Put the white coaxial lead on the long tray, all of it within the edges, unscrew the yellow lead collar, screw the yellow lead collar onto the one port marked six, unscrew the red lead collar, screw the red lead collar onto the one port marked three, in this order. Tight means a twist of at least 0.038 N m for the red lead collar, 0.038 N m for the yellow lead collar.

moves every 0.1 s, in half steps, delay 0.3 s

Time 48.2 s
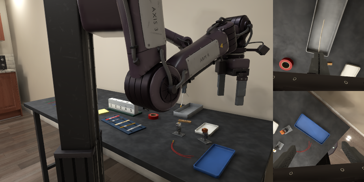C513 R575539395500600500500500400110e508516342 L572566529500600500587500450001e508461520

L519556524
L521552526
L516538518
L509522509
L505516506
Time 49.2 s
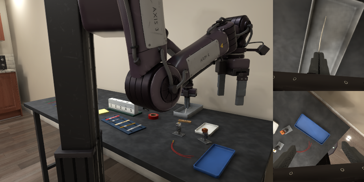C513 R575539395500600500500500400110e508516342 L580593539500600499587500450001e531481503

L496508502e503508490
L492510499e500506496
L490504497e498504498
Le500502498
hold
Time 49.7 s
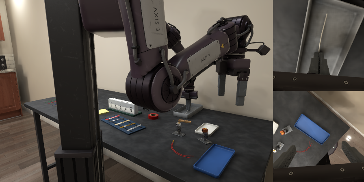C513 R575539395500600500500500400110e508516342 L583597541501600500586499450001e542483493

hold
hold
L493496495500500500513
hold
hold
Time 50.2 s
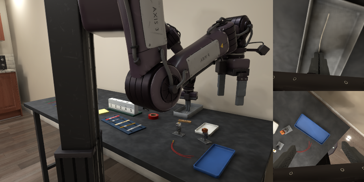C513 R575539395500600500500500400110e508516342 L583598542500600500587500450001e541483493

hold
hold
hold
hold
hold
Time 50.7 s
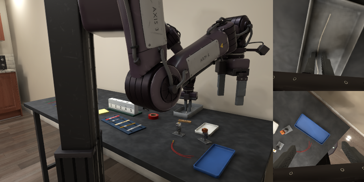C513 R575539396500600500500500400110e508516342 L583598542500600500587500450014e541483493

hold
L492478497e488474537
L493452495
R496498498 L498432496500500500500
L497428490500502500500
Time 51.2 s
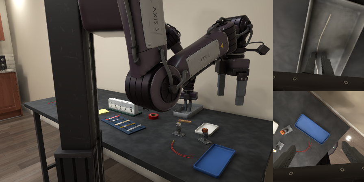C513 R575539395500600500500500400110e508516342 L583598542500600500587500450014e541483493

L500424476502508498500e447452550
L504420461504516496500e440454544
L506428445507524491500
L507440429509530489500
L508448423509532489500
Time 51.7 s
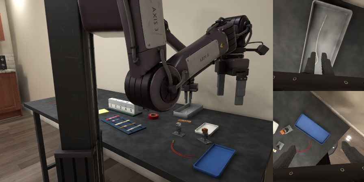C513 R574539396500600500500500400110e508516342 L582582540501600501585500448014e527468513

L510452423509532489500
L510454425509532489500
L510454425509532491500
L510454423511532491500
L509456427509530489500
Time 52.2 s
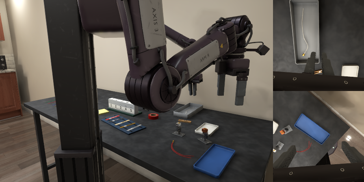C513 R575539395500600500500500400110e508516342 L585565522512599508568498426014e514456520

L504472455505518493500
L499490486502506498500
hold
hold
L498498498
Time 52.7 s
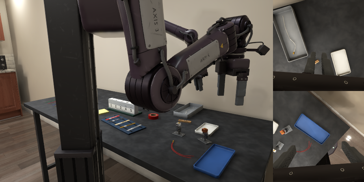C513 R575539395500600500500500400110e508516342 L588555504523597512546500411014e511452522

B498502501
B494505502
B489509503
B485512505
B481516507
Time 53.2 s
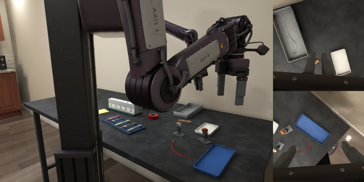C513 R575539396499600500500500400110e508516342 L588555504523597512546500411014e510452522

B477520508
B473523509
L500498498 B469526510
B465528511
B462531512
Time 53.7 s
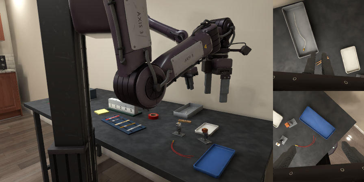C513 R565539405500600500502500400110e500516350 L576555514523597512547500412014e498452530

B459534514
B456536515
B454538515
B452540516
B449542517
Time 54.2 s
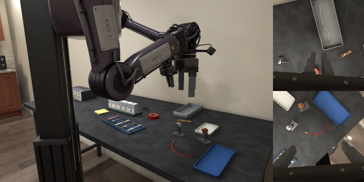C513 R544539425500600500507500400110e482516367 L550554534522597513551500414014e472452547

B447543518
B446544518
B445545518
B445546518
B444546518
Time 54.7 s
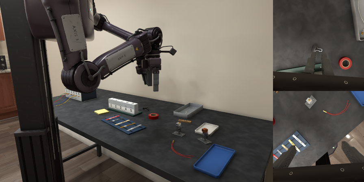C513 R514539451499600500513500401110e455516389 L513555561521597515557500418014e434452568

B444545518
B445545519
B445545519
B446544518
B448543517
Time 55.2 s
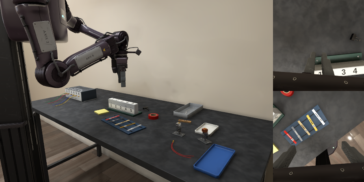C513 R478539478500600500520500402110e424516412 L469555587520597516562500422014e390452589

B450541516
B452540516
B454538515
B457536514
B460533514
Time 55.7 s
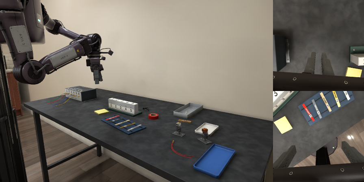C513 R442539501500600500527500404110e393516432 L426555610519597517568500426014e347452606

B462531513
B466528511
B470525510
B474522509
B477519507
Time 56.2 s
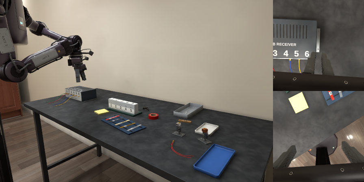C513 R412539518500600500532500405110e367516446 L390555625518597518572500430014e311452617

B482515506
B486511505
B490508503
B494505501
hold
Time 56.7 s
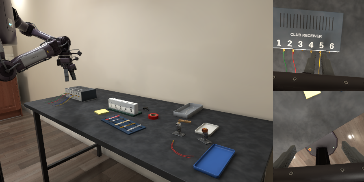C513 R394539528500600500535500406110e351516454 L368555634518597519574500433014e290452623

hold
L504538483
L507576469
L508590463500498500500
L508588465
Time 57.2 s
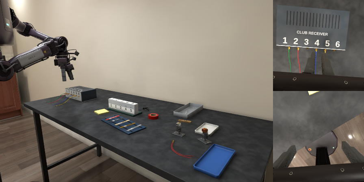C513 R390539529500600500536500407110e347516455 L364555635518597519574500433014e286452624

L511582473
L513574485
L512558497
L511540505
L505528506
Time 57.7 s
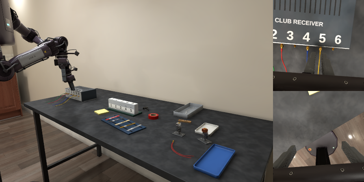C513 R390539529500600500536500407110e347516455 L367578627517597519575500434014e295465622

L502518504
L500508500
hold
hold
hold
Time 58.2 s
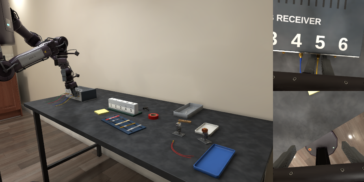C513 R390539529500600500536500407110e347516455 L370590628517597519575500434014e300473620

L500498498502500500486
hold
hold
hold
hold
hold
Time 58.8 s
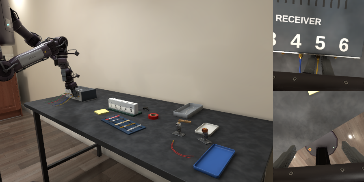C513 R390539529500600500536500407110e347516455 L370590628517597520575500434014e300473620

hold
hold
L502498496489500487500
L502496496477500476500
L502496496475500470500e473482507
L502496496477500474500
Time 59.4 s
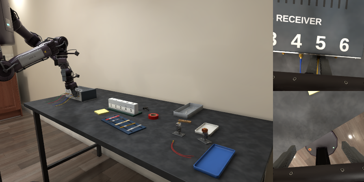C513 R390539529500600500536500407110e347516455 L370590628518597519575499434007e300473620

L500496496486500485500
hold
hold
hold
L500496496500500498510
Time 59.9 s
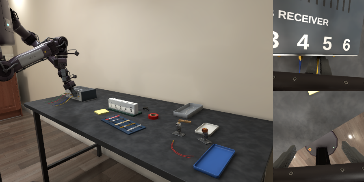C513 R390539529500600500536500407110e347516455 L370590628538593501572471436007e293469621

L500496498500500498507
hold
hold
hold
hold
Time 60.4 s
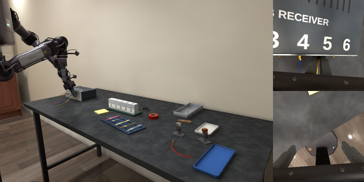C513 R390539529500600500536500407110e347516455 L370590628538592501571471436007e293469621

hold
hold
hold
hold
L498498496502500502500
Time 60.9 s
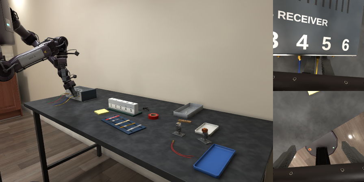C513 R390539529500600500536500407110e347516455 L370590628538592501571471436014e293469621

L498498496511500513500
L498498496521500524500
L503498494525498528500
L507502489523500526500
L505522491514500517500
L503542494505500506500
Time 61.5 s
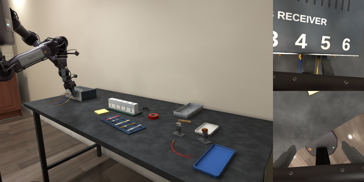C513 R390539529500600500536500407110e347516455 L370590628529595508574483435014e295470621

L494534501
L487508509
L487474509
L494452499
L503462492
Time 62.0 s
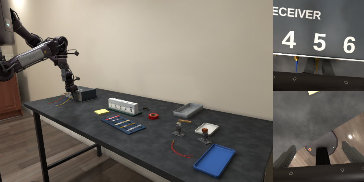C513 R390539529500600500536500407110e347516455 L370596628517597519575500434014e303476618

L515488484
L515522486
L505544493
L494534501e515514492
L487508509
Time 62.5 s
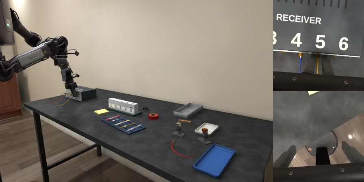C513 R390539529500600500536500407110e347516455 L370590628517597519575500434015e300473620

L487474509
L494454499
L503462492
L513488485
L513524487
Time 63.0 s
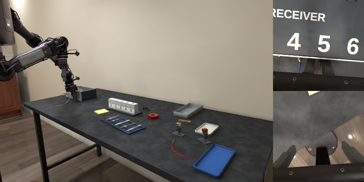C513 R391539529499600500536500407110e347516455 L369594629517597519575500434015e301474619

L506544495
L496534502
L485508510
L485474508
L494452499
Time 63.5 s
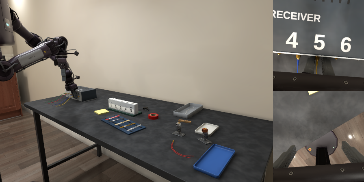C513 R390539529500600500536500407110e347516455 L370595628517597519575500434015e303476618

L503462492
L513488487
L515522486
L506544495
L496534500
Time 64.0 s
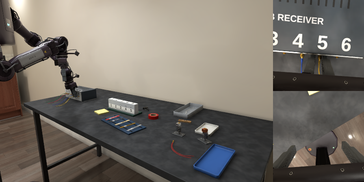C513 R390539529500600500536500407110e347516455 L369590628517597519575500434014e300472620

L487508509e500496502
L485474510
L492452501
L498464496
L503486494
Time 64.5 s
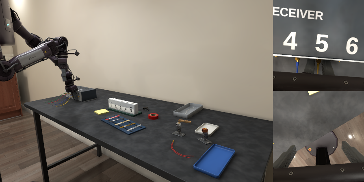C513 R390539529499600500536500407110e347516455 L369596629517597519575500434014e302476618

L505498493
hold
hold
hold
hold
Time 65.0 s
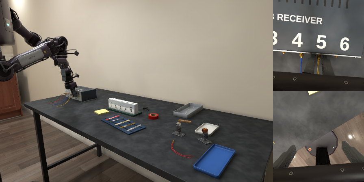C513 R390539529500600500536500407110e347516455 L369590628517597519575500434014e300472620

L501496492
L507498489
L507512491
L503524494
L494520501
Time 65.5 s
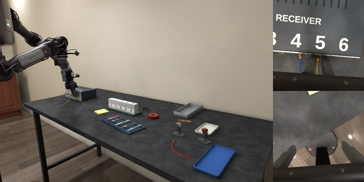C513 R390539529500600500536500407110e347516455 L370590628517597519575500434014e300472620

L487504507
L485484510
L494470503
L500478498
L503492494
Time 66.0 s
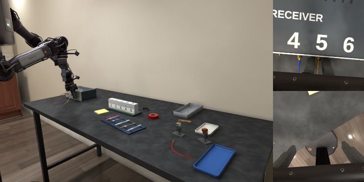C513 R390539529499600500536500407110e347516455 L369594629517597519575500434014e301474619

L505498493
L504498496
hold
hold
L503496492
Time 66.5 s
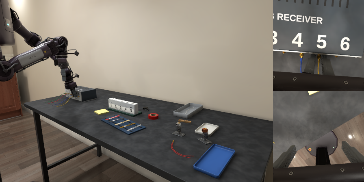C513 R390539529500600500536500407110e347516455 L369590628517597519575500434014e300473620

L507496489
L507500491
L503504494
L494502503
L487500509
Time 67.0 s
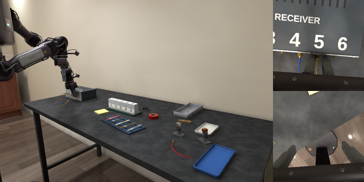C513 R390539529500600500536500407110e347516455 L370590628517597519575500434015e300473620

L487496509
L492492501
L498494496
L503498494
L503498494
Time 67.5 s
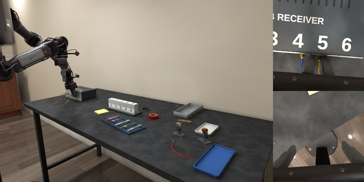C513 R390539529499600500536500407110e347516455 L369591629517597519575499434015e300473620

hold
hold
L498500498511500513500
L496502496523500524500e551520489
L498500496525500528500
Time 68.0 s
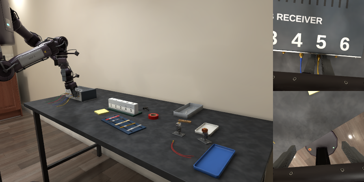C513 R390539529500600500536500407110e347516455 L369590628517597519575500434014e300473620

L498498500525500530500
L496498500525500530500
L496496500525500528500
L496496500527500527500
L496496498525500528500
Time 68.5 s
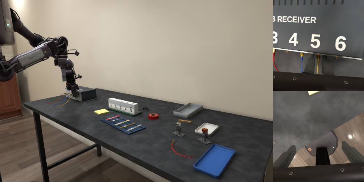C513 R390539529500600500536500407110e347516455 L369591628498593536572526436014e311478616

L498496496516500516500
hold
hold
hold
hold
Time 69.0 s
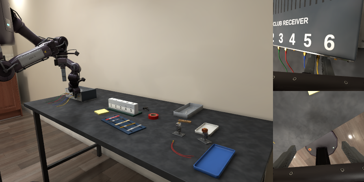C513 R390539529500600500536500407110e347516455 L368590629478581554563554444014e326486607

L500498498500500502497
L500496498500500502496
hold
L498498498500500500497
hold
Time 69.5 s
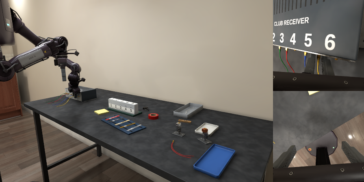C513 R390539529500600500536500407110e347516455 L368590629478581555563555444014e326486606

hold
hold
hold
L500500496491498489500
L500500496482498478500
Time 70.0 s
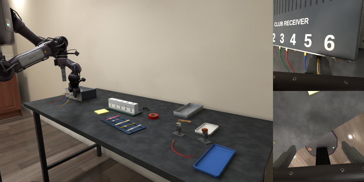C513 R390539529500600500536500407110e347516455 L368590629477581555562555444008e326486606

L499500494477500472500
L499500494477500474500
L499500494477500476500
L499500494477500474500
L499500494477500474500
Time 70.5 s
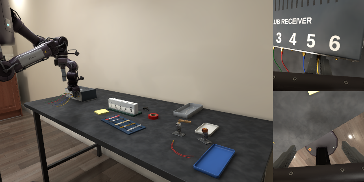C513 R390539529500600500536500407110e347516455 L368590629489589545569539439008e317481613

L499500494477500476500
L499500494477500476500e465476512
L499498494477500474500
L499498494479500474500
L502498496481500476500
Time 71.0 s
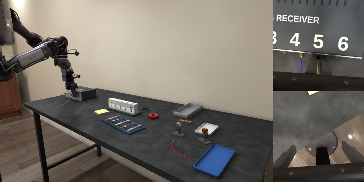C513 R390539529500600500536500407110e347516455 L369591628512596524575507434008e302474619

L497498494496498478500
L495498490508496481500
L497500490500496480500
L499504492488498477500
L501512494488500483500
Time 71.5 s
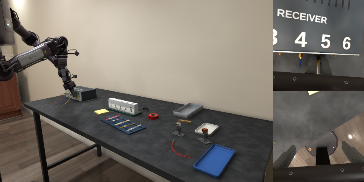C513 R390539529500600500536500407110e347516455 L369591627534594509573479435008e293470621

L503520494
L503514494
hold
hold
hold
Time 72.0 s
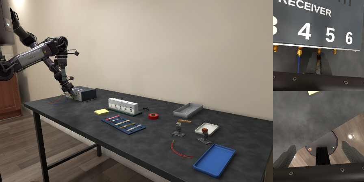C513 R390539529500600500536500407110e347516455 L370594626548588505570465438008e291472619

hold
L500498498
hold
L507502491498500496500
L518510478491500489500
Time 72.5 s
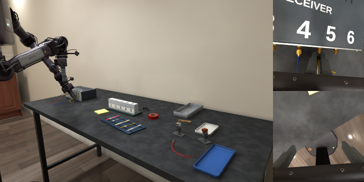C513 R390539529500600500536500407110e347516455 L370594625547588505570466438008e291472619

L523506468489500489500
L523494466
L517480474500500498500
L509474489
L504476502
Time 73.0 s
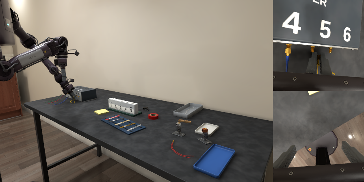C513 R390539529500600500536500407110e347516455 L374596621552585500568458440008e292475618

L502482504
L502490504
L505494506
L504496504
L502498500
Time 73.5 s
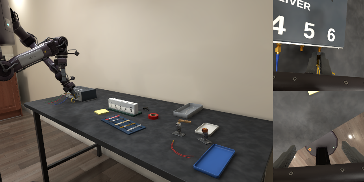C513 R390539529500600500536500407110e347516455 L376591619553585500568458440008e291473619

hold
hold
hold
hold
hold
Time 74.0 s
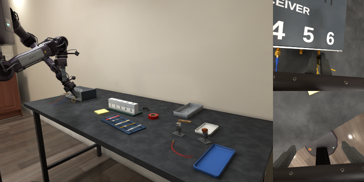C513 R390539529500600500536500407110e347516455 L377590620553585500568458440008e292473619

hold
hold
hold
hold
hold
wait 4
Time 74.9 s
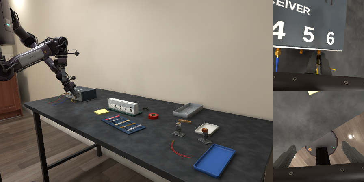C513 R390539529500600500536500407110e347516455 L377590620553585500568458440008e292473619

L500496498
L500496500
L502498502
L502498502
L502498500494504505500
L500496500489506509500
L500496500493504507500
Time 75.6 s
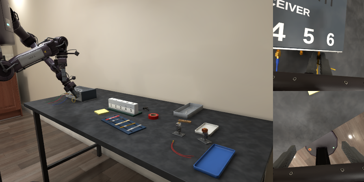C513 R390539529500600500536500407110e347516455 L377590621553585500568458440008e292473619

hold
hold
L500498500511500511500e519496504
L500498502523500524500
L498498502525500528500
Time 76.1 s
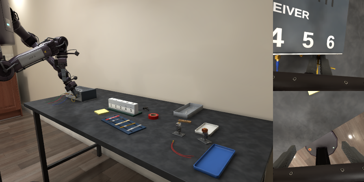C513 R390539529500600500536500407110e347516455 L377590621548587494568458440008e294473619

L498498502525500528500
L498498502525500528500
L498498502525500526500
L498498498516500515500
L498498496
